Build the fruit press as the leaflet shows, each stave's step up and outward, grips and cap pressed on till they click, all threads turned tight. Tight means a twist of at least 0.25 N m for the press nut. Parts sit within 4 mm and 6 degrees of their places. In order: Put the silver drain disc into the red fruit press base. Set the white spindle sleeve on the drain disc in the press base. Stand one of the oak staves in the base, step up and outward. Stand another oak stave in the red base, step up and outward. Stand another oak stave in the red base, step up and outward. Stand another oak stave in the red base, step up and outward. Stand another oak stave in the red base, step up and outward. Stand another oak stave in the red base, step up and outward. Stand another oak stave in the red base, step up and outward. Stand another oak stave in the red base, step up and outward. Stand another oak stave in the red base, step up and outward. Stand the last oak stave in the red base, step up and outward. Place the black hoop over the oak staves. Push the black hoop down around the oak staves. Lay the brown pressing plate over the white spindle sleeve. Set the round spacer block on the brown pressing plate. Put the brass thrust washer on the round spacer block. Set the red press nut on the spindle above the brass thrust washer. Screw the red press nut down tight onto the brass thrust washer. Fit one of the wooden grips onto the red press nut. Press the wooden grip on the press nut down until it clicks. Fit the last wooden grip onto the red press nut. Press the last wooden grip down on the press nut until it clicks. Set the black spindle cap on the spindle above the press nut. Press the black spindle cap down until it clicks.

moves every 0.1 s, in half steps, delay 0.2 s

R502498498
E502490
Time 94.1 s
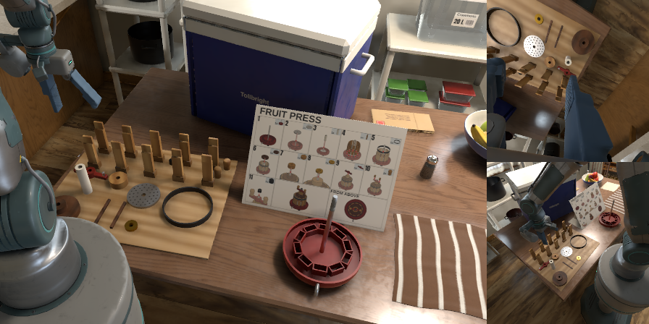C542 R386653472500600499400500508090e400529399

E508468
E513443
E516431
E513443
hold
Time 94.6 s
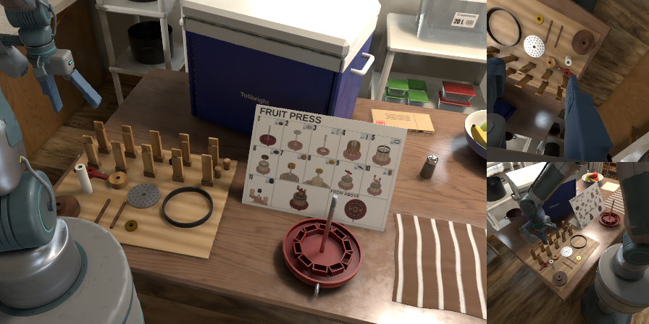C542 R386653472500600499400500508090e400529399

hold
hold
hold
hold
hold
hold
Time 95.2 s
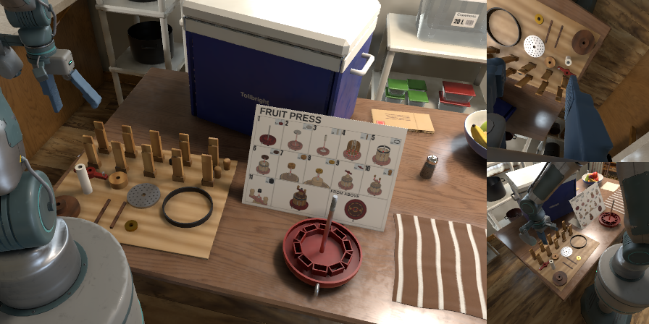C542 R386653472500600499400500508090e400529399

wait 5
R502496496
hold
R502496496
hold
hold
B496498500
B484494500
B470488500
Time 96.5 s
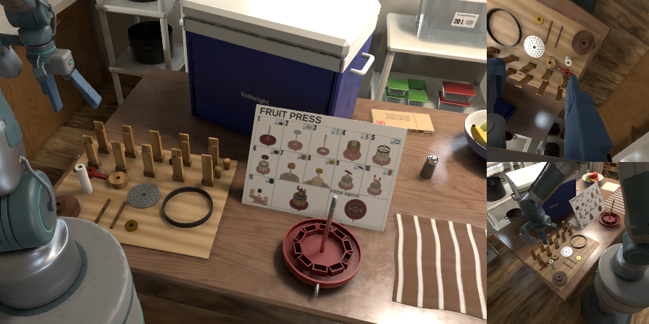C542 R386652472500600499400500508090e400529399

B459484500
B458484500
B466487500
B482493500
hold
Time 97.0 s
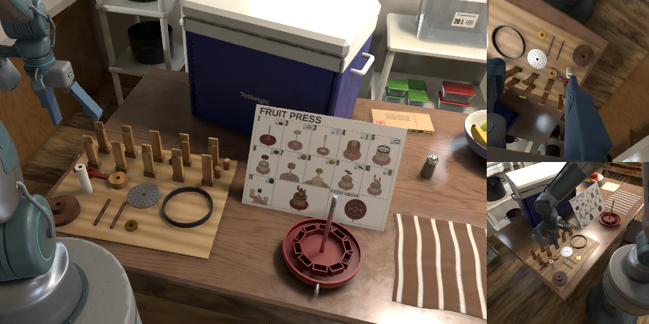C542 R391652455500600499400500508090e405529382

hold
hold
hold
hold
hold
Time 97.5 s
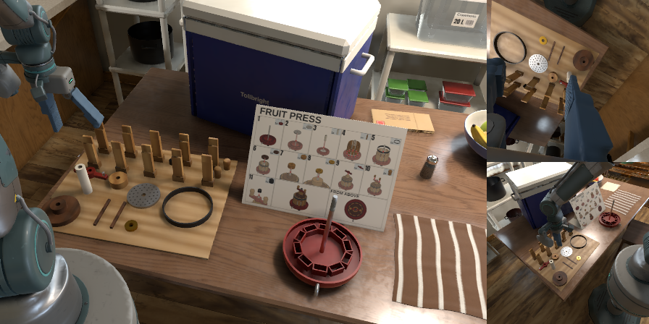C542 R392653453500600499400500508090e406530379

hold
hold
hold
hold
R502500496
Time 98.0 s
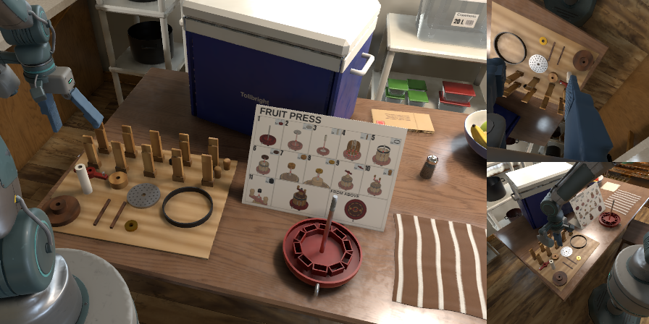C542 R392652452500600499400500508090e406529378

R502510498e500514502
R500526498e500530502
R500540498e498544504
R500550498e499548508
R502552498e499548508
R502546498e500546506
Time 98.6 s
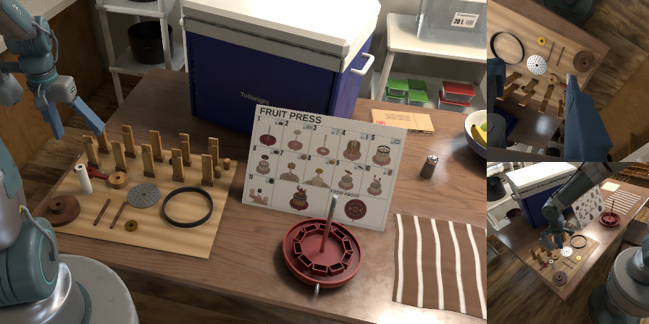C542 R392659452500600499400500508090e406535379

R502538498e500544502
R500540498e500544502
R500540498e500544502
R500540498e500544502
R502538498e500544502
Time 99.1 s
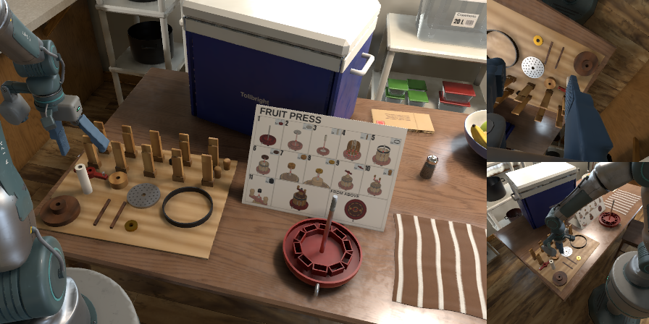C542 R392672452500600499400500508090e406546379

R502540498e500544502
R502536498e500544500
R500524498e502538496
R500510498e502522496
hold
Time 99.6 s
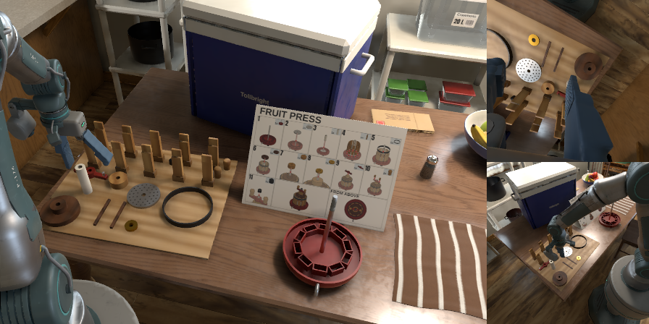C542 R392683452500600499400500508090e406558379

R502498498
hold
hold
R506482498500506500500
R514466497500512500460
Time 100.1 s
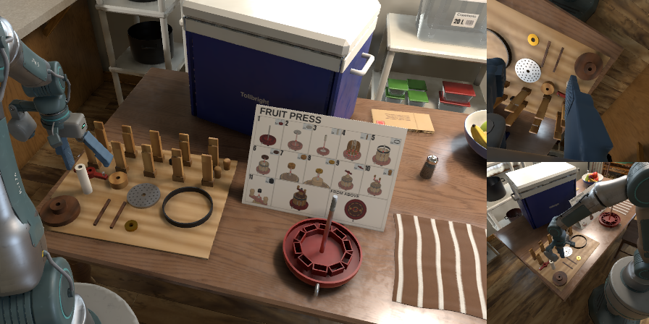C542 R392683452500600499400500508090e406560378

R530468497500528500460
R546486498500544500460
R561502499500558500500
R572514498500568500460
R577520498502574499480
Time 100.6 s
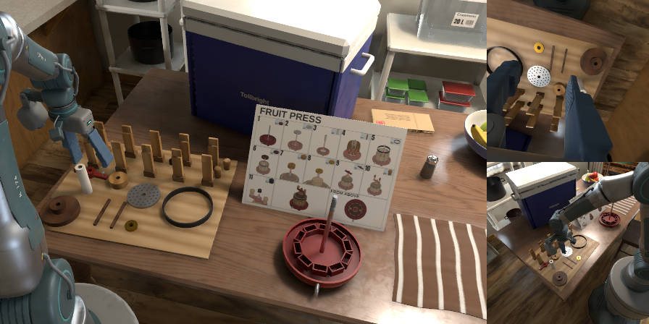C542 R398678452500600499404500527074e408559375

R580526498501576497500
R579528497500576497500
R578530497501576499500
R577532496501576498500
R576534497501574498500
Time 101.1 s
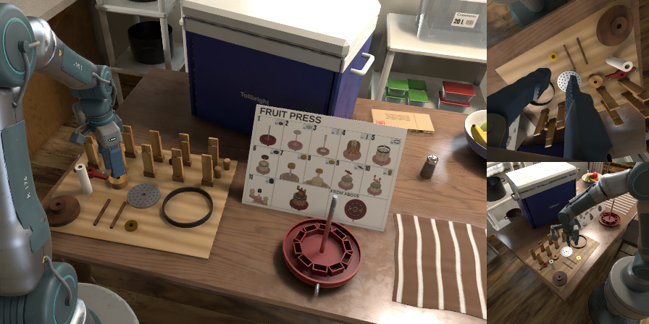C542 R420685452500600499447501585030e415560378

R577536498501574498500
R576536498500576498500
R576536497500576498500
R576536496500576498500
R575538496500576498500
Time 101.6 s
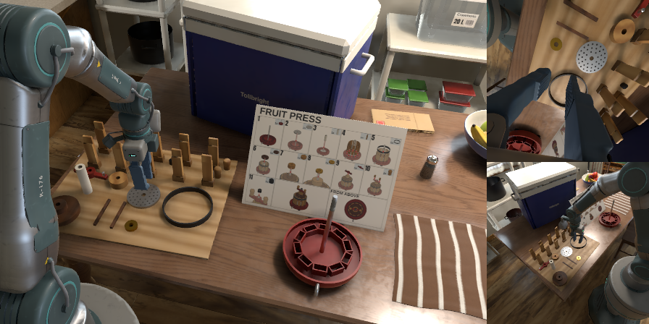C542 R440695452499600499514501599030e423563385

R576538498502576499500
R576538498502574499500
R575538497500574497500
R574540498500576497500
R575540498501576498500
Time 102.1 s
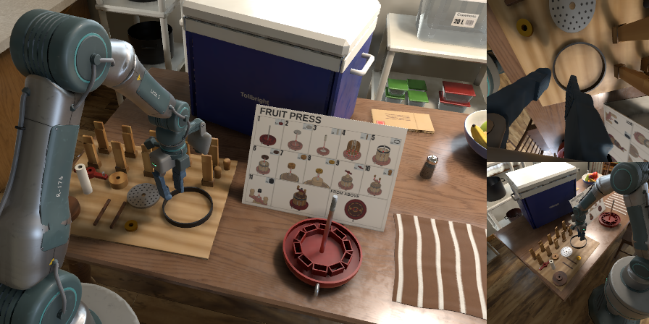C542 R460705451499600499574501567030e434569392

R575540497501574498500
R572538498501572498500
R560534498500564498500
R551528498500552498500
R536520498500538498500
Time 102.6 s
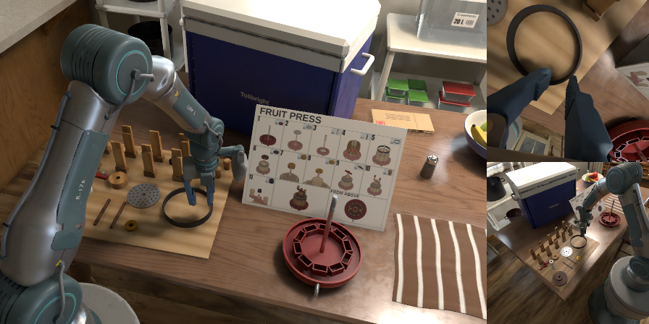C542 R480717451499600500600501506030e447578399

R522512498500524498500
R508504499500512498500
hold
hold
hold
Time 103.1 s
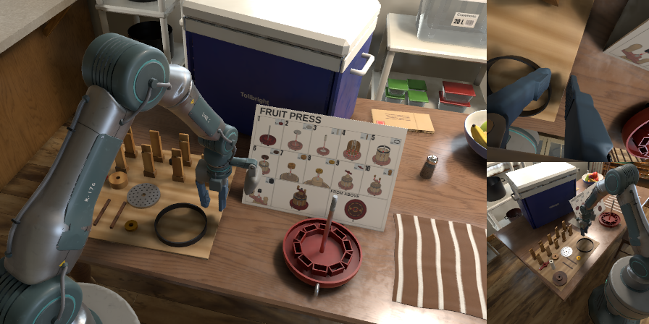C542 R487721451500600499598500480030e453583401

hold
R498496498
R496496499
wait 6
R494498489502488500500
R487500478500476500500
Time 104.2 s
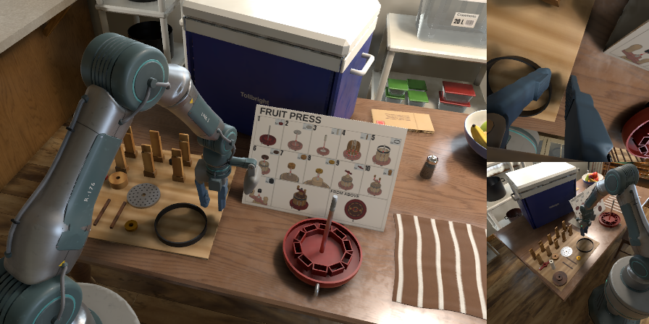C542 R486721451500600499598500480030e453583401

R480500469500466502500
R478502466500462502500
R482512471500468500500
R490524480500478500500
R497534492
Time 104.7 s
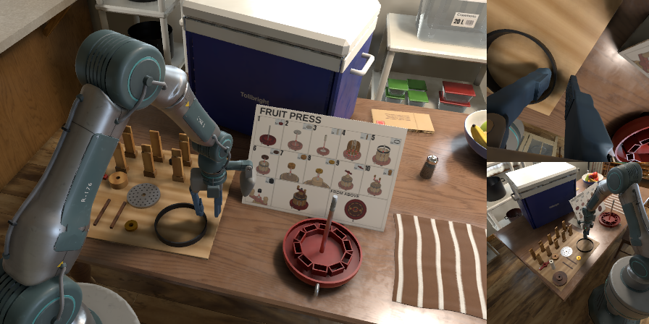C542 R483722445499600500600501505030e452580399

R504532496
R516520500
R528506501
R542498503
R554498504
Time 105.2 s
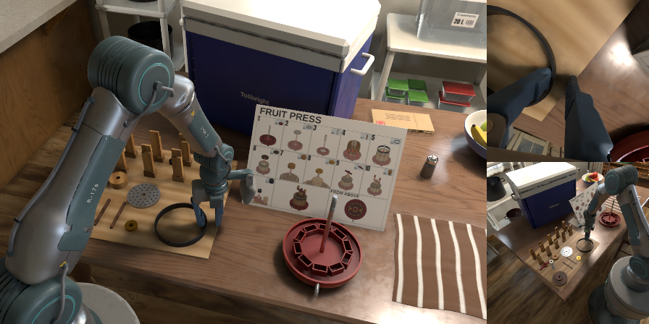C542 R484729444499600500599501512031e455584401

R560498505
R558496507
R546496505
R532496504
R514498500
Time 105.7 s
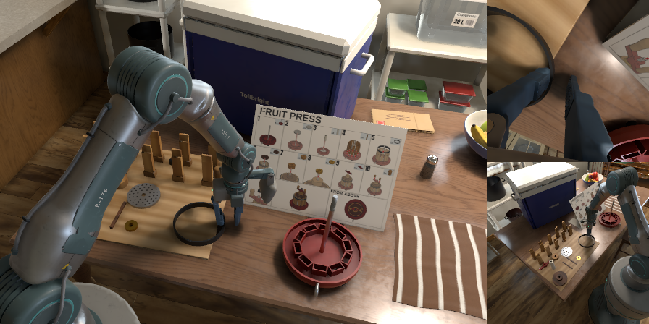C542 R498729445498600500599502512031e462588401

hold
hold
R492482499
R486466498500498498479
R484462498502494498500
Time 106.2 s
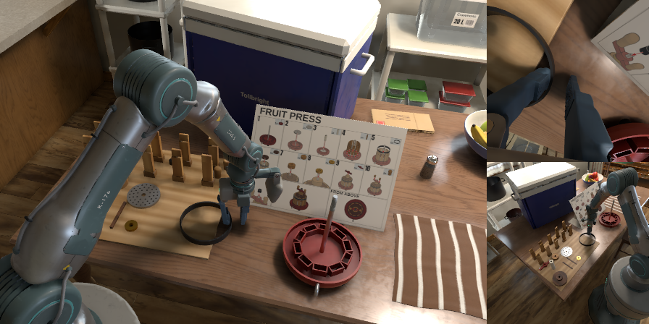C542 R501729446499600500599501512030e464590401

R486468500502488496500
R486476502503474494500
R483480505505462493500
R480486506504456493500
R479488506503456490500
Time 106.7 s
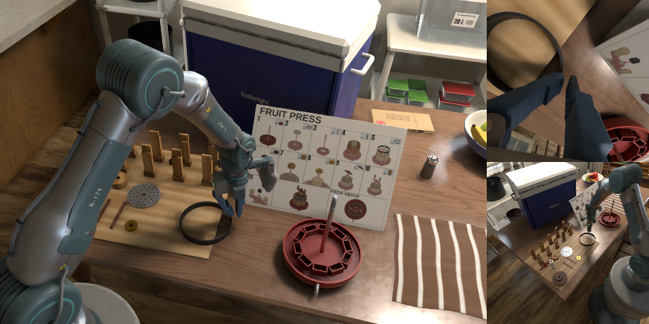C542 R498722446502600502597497526009e459584398

R476490508504454491500
R476488508502454492500
R475490506501456494500
R475492507500456493500
R475492507502456491500
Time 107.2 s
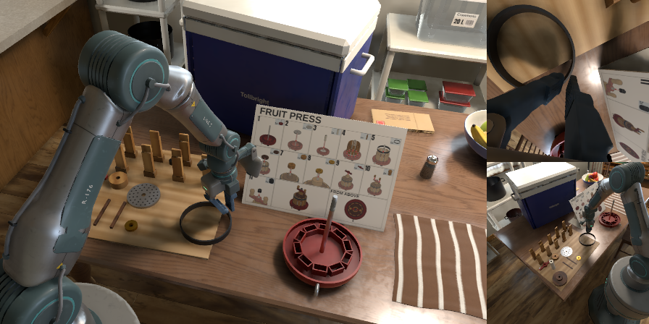C542 R492719449508599507577490562009e454580397

R473490510501454490500
R472492507501454492500
R472492509499456491500
R473494509499456491500
R473494508500456491500
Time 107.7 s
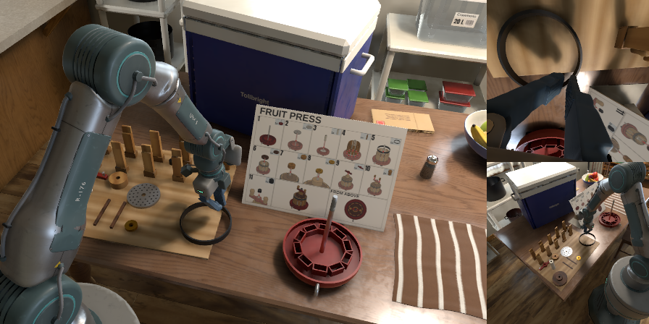C542 R486718451512599512545484588009e449577396

R473494508499456492500
R472494510497456490500
R471494510498456490500
R471494509499456490500
R472494507498456492500
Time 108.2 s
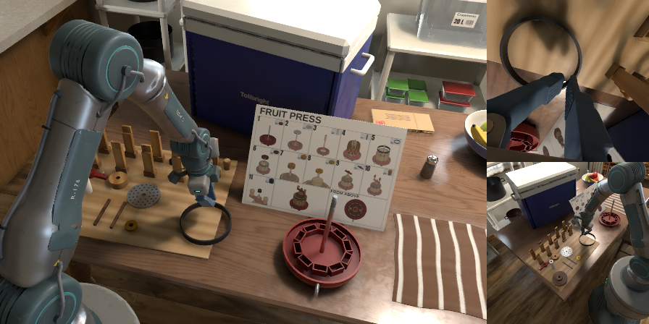C542 R479717454515598516504484599009e444575396

R472494509496454492500
R470496510495454491500
R471496510496456489500
R470496509497456491500
R470496509496456490500
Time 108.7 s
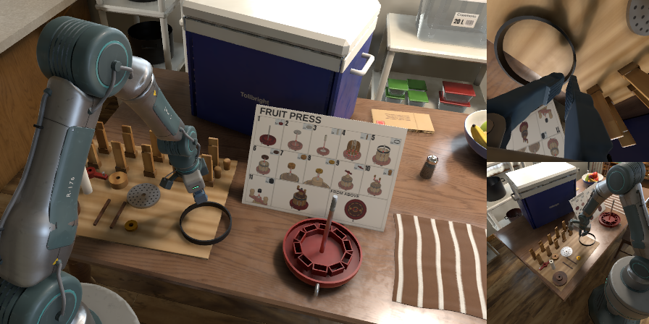C542 R472716457515597519463488592009e440574397

R470496509496456491500
R470496510494456491500
R471496508494456491500
R471496508494456489500
R470496509493458490500
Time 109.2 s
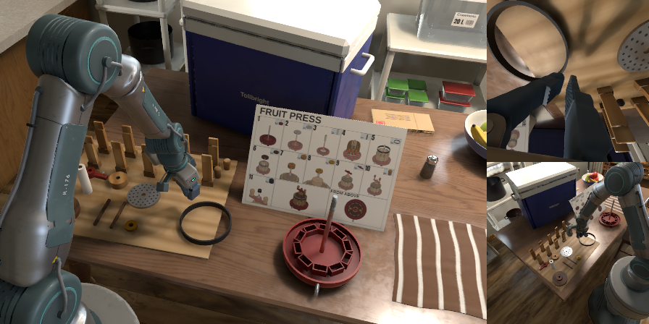C542 R465716459516597521428496570009e436573398

R469496509493456490500
R470498509491456489500
R471498509490456489500
R471498508490456491500
R471498507489456491500
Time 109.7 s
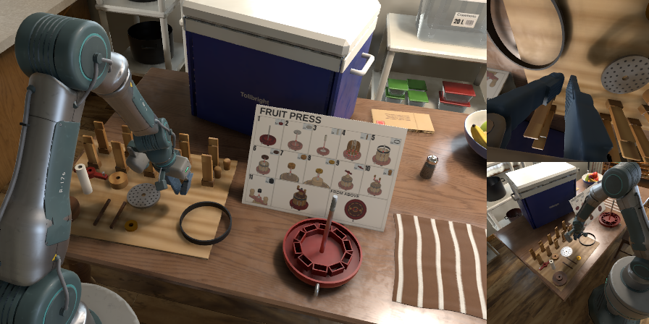C542 R457716462517596521407508536009e432573399

R471500508488458490500
R471500510489458489500
R470500507488456491500
R470498507486456492500
R471500507483458490500
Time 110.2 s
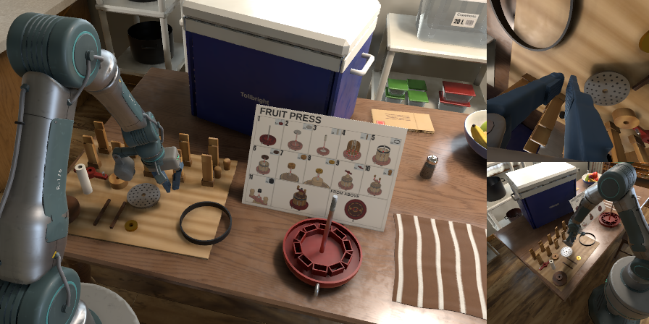C542 R450716465518597517402519495009e427574401

R472500507484458491500
R473500507482458491500
R474500507482458491500
R473502505480458491500
R474502506479460493500
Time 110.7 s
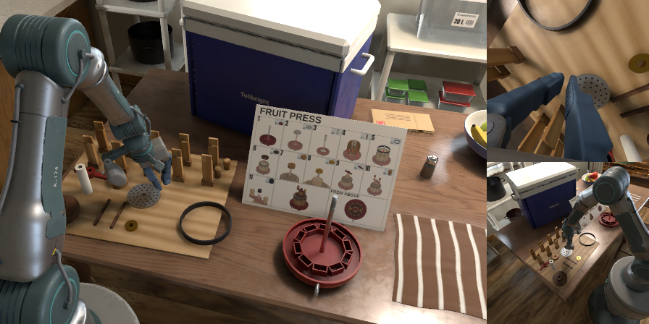C542 R443716467520597509414522455009e423576405

R475502505478460493500
R476502504476460491500
R478504504474462490500
R479504503472464490500
R481506502470464491500
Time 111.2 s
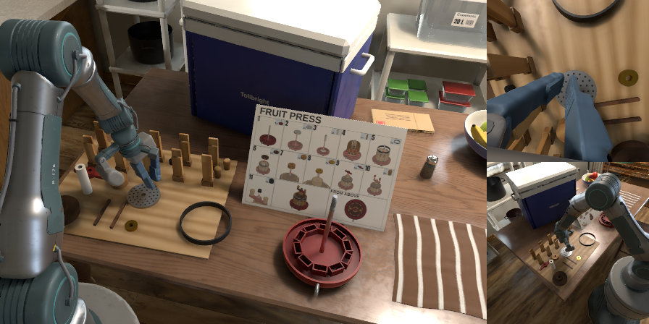C542 R436717469527596498439515422009e417580410

R484504501468468493500
R487508501473476492500
R488510499479484492500
R495506498488492496500
R499500498
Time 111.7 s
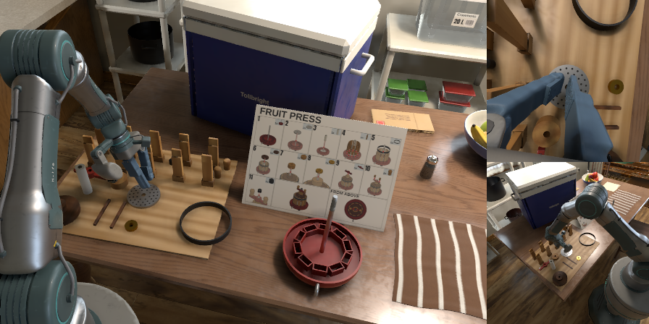C542 R432720470536591482463496407009e411588418

hold
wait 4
R502498499
hold
hold
hold
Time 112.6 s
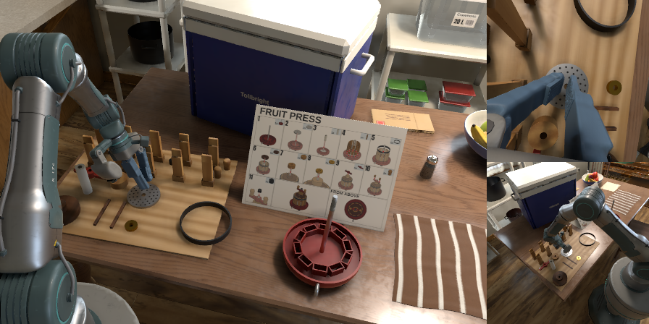C542 R432720470537590479465493407009e410590420

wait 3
R502512495
R504526492499500498500
R504528494
R501518497500500500500
R501512497
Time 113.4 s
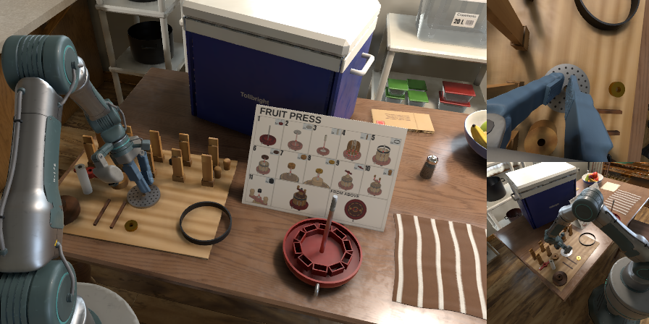C542 R432724469538590479465493407009e410592421

R501510497
R501506497
R502502495
R512502479500502500500
R525504462500506500500
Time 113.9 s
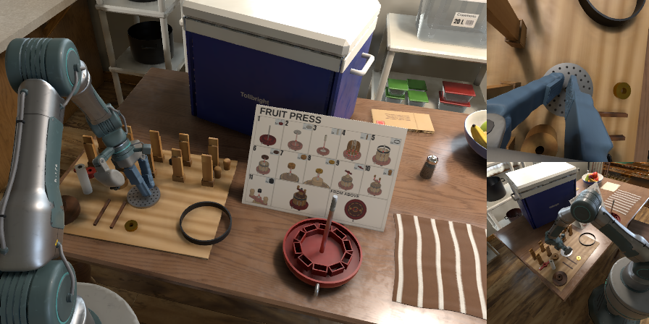C542 R432727469538590479465493407009e410594423

R537504447500508500500
R541502438498508501500
R541502433498506501500
R537502431499508498500
R531504433499508498500
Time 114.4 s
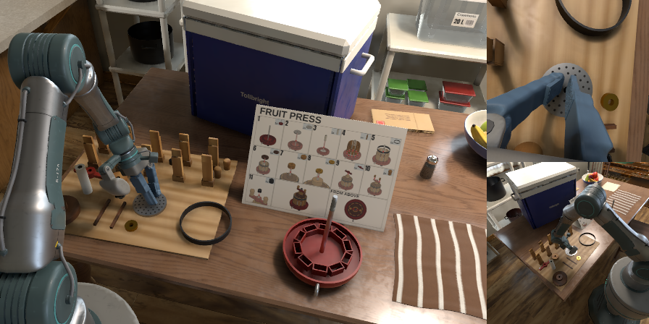C542 R439727459536590477460493408009e414590420

R526504434497508499500
R524504432498506501500
R525506425497506499500
R524506424497506499500
R523506429497508499500
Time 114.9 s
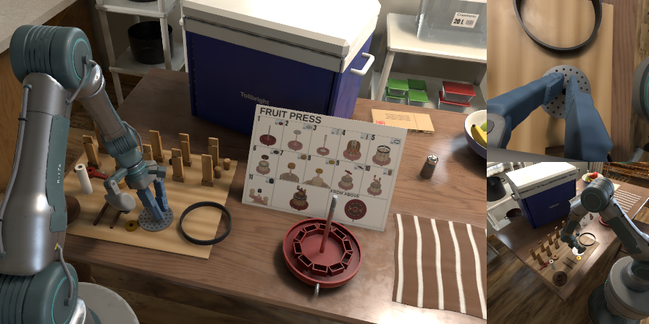C542 R446726444535591476455494411009e419584415

R522506437498508501500
R523506436497506499500
R523506440499506498500
R521508438499506498500
R516508447500506500500
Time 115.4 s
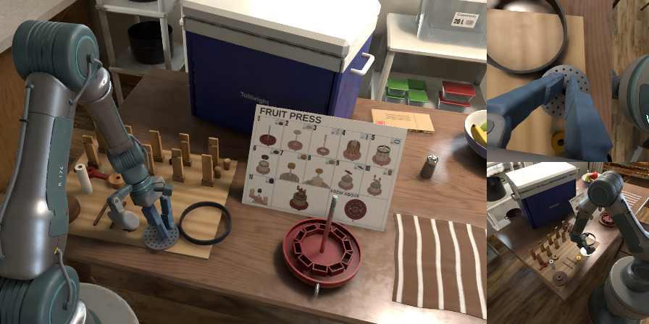C542 R452726428534590473450493414009e424580410

R510508453498506501500
R508510454
R504512456499504498500
R502512457499504498500
R500512458497504499500
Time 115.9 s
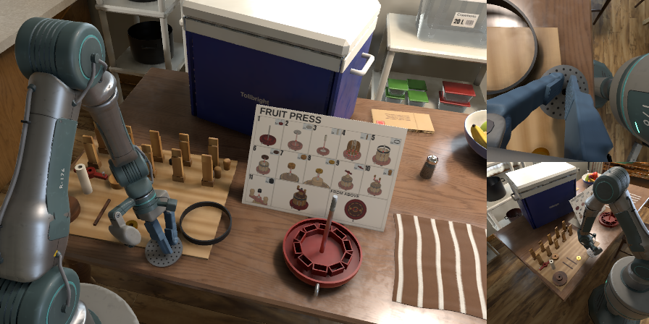C542 R455726416532590472446493416009e428578406

R498512463498504501500
R499512468
R498512471497502499500
R497512473499502498500
R497512481499502498500
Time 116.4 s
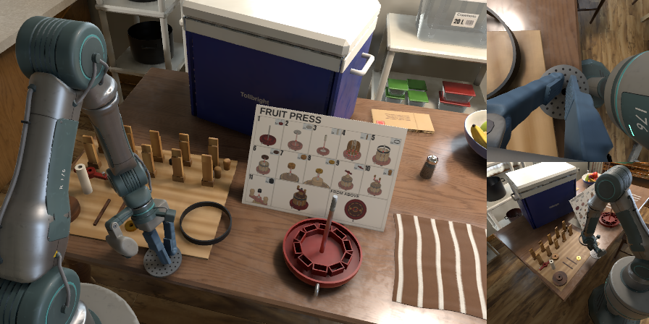C542 R454727409531590471444493418009e429577405

R500512486
R500512486498502501500
R498512479
hold
R499508488
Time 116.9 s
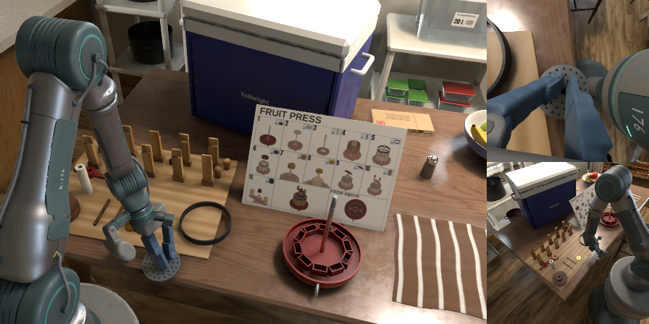C542 R454727406531591471442494419009e429577404

R500490493
R502472492
R501460494
R499462496
R498478497
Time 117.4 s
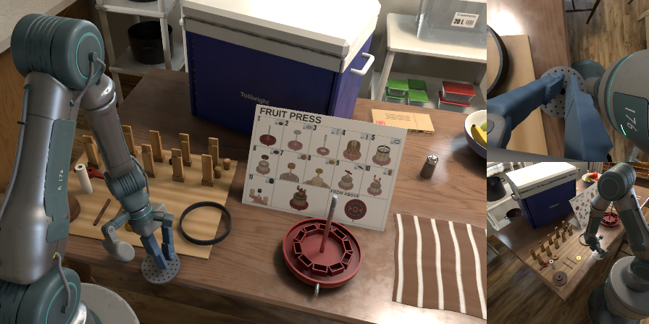C542 R454724404531590470442493419009e428575402

R499492498
hold
hold
hold
hold
